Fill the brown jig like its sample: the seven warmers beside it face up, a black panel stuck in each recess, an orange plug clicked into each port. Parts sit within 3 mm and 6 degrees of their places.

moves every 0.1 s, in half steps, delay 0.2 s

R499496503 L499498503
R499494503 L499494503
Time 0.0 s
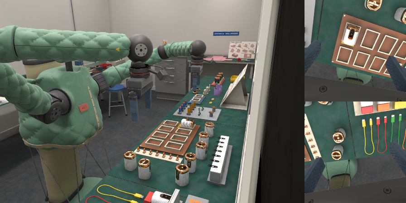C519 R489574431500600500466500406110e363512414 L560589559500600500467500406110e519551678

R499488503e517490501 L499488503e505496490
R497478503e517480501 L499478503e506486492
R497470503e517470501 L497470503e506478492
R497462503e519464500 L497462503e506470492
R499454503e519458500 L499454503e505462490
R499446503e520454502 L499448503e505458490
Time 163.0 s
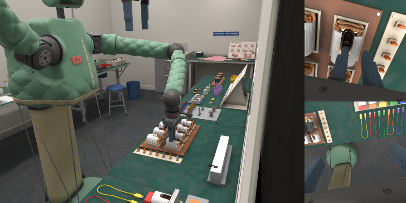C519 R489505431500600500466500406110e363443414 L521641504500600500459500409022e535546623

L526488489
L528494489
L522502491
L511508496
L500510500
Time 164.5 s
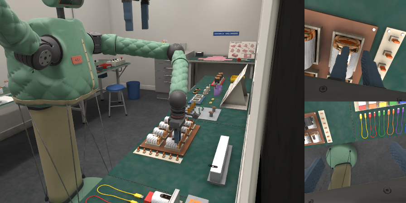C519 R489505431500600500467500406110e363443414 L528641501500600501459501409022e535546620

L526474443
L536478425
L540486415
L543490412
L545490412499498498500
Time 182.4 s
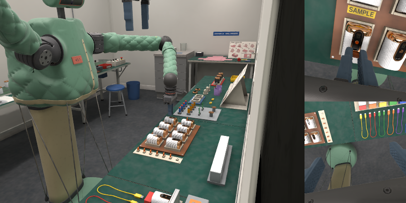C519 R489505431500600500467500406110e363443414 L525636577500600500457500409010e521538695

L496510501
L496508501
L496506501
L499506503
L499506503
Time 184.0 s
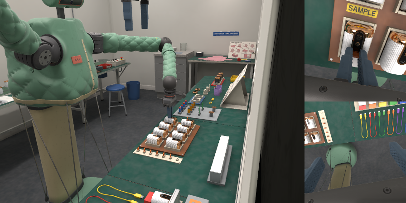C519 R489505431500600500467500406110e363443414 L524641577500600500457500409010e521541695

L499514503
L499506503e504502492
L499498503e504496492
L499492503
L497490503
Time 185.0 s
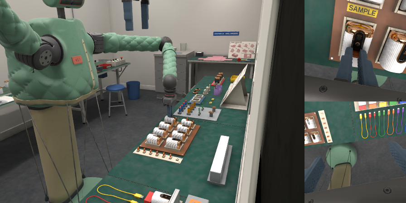C519 R489505431500600500467500406110e363443414 L524639577500600500457500409010e521539695

hold
hold
L497500503
L497504503
L499506503
L498504501500500500513
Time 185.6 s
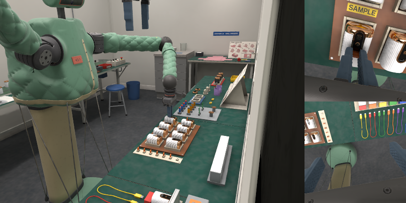C519 R489505431500600500467500406110e363443414 L524640577500600500457500409010e521539695

hold
hold
hold
L499498503
hold
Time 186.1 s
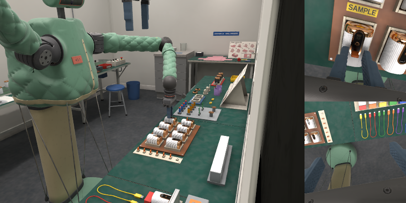C519 R489505431500600500467500406110e363443414 L524641577500600500458500409023e521540695

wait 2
L500490500
L498480494
L497464478
L495454458
L495448432
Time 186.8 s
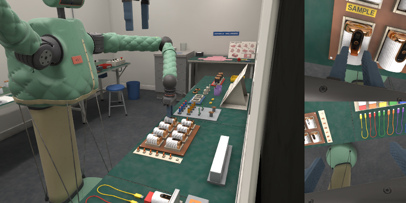C519 R489505431500600500466500406110e363443414 L523637575500600500457500410023e522539693

L493450414500498500500e537484414
L490454400e539486401
L489462396e536494398
L490472394e532500393
L490482392e528502388
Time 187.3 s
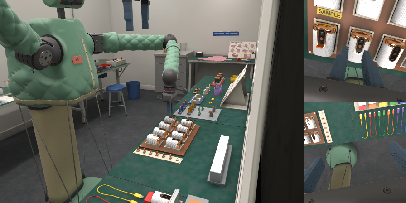C519 R489505431500600500467500406110e363443414 L522626555500600500458500409023e528535678

L490492394
L490502392
L490514394
L491524396
L492532397
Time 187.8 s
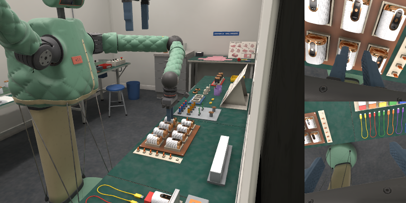C519 R489505431500600500467500406110e363443414 L520624526500600501458500409023e535536650

L491540402e495532388
L491548402e490540392
L492550410e485544396
L493552420
L494546430
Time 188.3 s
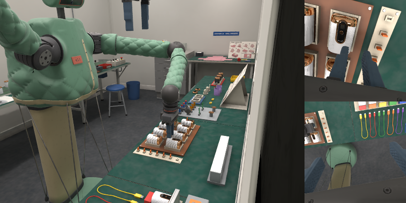C519 R489505431500600500467500406110e363443414 L518635499499600501458500409023e535543621

L496532455
L496518474
L499508490
hold
hold
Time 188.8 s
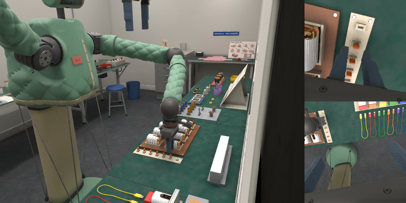C519 R489505431500600500467500406110e363443414 L517645484500600501458500409023e532551605

hold
L498502501
L498508501
L499514503500498500500
L499518503
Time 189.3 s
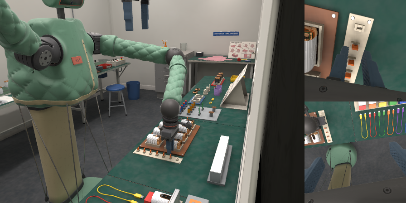C519 R489505431500600500466500406110e363443414 L517646484500600500458500409023e531551604

L499520503
L499518503
L499512503
L499506503
L499502503
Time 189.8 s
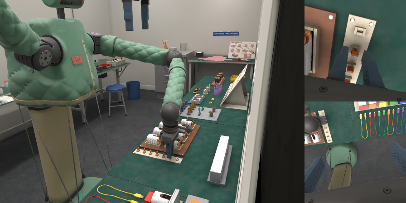C519 R489505431500600500467500406110e363443414 L517651484500600500459500409023e531554603

hold
L499498503499500498476
hold
L499498503
hold
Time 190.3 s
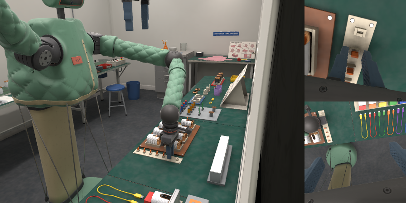C519 R489505431500600500467500406110e363443414 L517652484500600500459500409014e530555603

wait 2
L499488503
L499478504
L504460513
L509446527
L516438548499500503500
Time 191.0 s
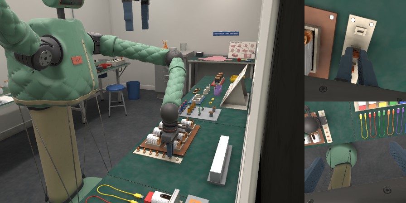C519 R489505431500600500467500406110e363443414 L517650485501600500459500409010e531554604

L524440568
L531444582
L534454592
L536464596
L537472599
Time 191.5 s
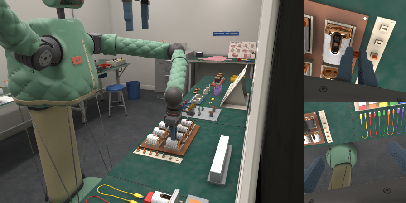C519 R489505431500600500467500406110e363443414 L524634502500600499459499409010e535544624

L537482601e500486584
L537494601e497486587
L537504599e493496582
L537514599
L534518590
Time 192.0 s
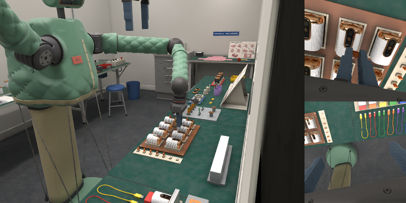C519 R489505431500600500467500406110e363443414 L533631526500600499459499409010e535539645

L527520575
L519516553
L511510532
L503504516
hold
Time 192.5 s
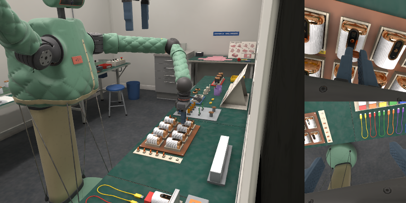C519 R489505431500600500466500406110e362443414 L541636545499600499459499409010e532540664

hold
hold
L497500505
L496504506
L496508506
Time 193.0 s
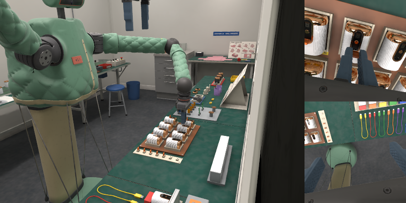C519 R489505431500600500467500406110e363443414 L541637546500600500459500409010e532541666

L497508503499502498500
L497508503
L496506501500500500500
L498504501
L499504503
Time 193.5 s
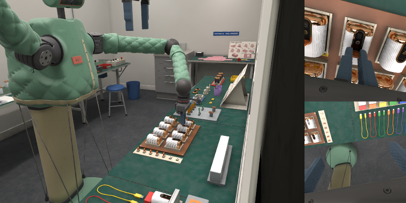C519 R489505431500600500467500406110e363443414 L540639546500600500458500409010e532542666

L499504503
L499504503
hold
hold
hold
L499508503
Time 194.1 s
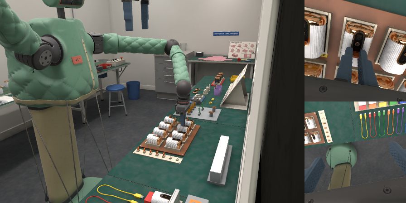C519 R489505431500600500467500406110e363443414 L540640546500600500459500409010e532543666

L499514503
L499520503
L499524503
hold
hold
L499514503
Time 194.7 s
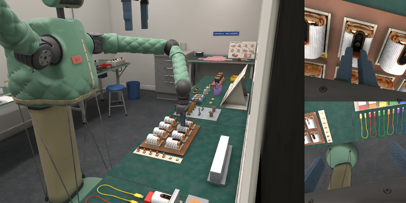C519 R489505431500600500467500406110e363443414 L540641546500600500459500409010e532543665

L499506503
L499500503
L499492503
L499490503
L499488503
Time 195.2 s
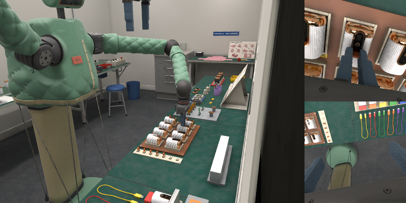C519 R490505431500600500466500406110e363443414 L540641546500600500458500409010e532543665

hold
hold
hold
L499498503
hold
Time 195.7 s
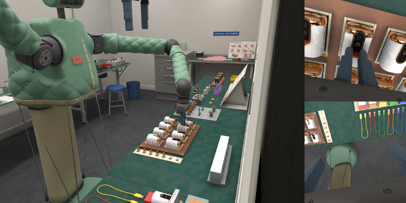C519 R489505431500600500467500406110e362443414 L540639546500600500459500409010e532542666

L497500503
L497504503
L497504503e503502484
L498502501500500500513
hold
